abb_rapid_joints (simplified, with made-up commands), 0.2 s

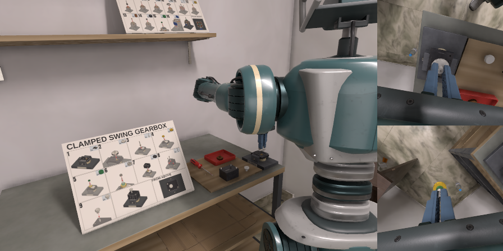R joints 104 30 -120 99 -80 66 -118, 461 -134 133, -1 0 -100, -2 100 0, 5. L joints 89 23 -107 92 -93 73 -76, 463 69 93, 1 0 -100, -55 83 0, 10. Torso joints 488. Base. Camera -549 346 530, 95 6 -30, 5 -100 -6
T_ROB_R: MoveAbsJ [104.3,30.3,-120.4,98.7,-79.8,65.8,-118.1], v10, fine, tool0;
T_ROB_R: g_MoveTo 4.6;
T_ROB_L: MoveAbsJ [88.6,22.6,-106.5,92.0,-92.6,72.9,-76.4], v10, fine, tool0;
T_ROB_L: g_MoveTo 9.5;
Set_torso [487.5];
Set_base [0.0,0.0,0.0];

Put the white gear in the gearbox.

T_ROB_R: g_MoveTo 0.0;
T_ROB_L: MoveAbsJ [88.2,22.5,-106.7,91.5,-92.8,72.5,-76.6], v10, fine, tool0;
T_ROB_L: g_MoveTo 0.0;
Set_base [-0.2,0.1,0.0];
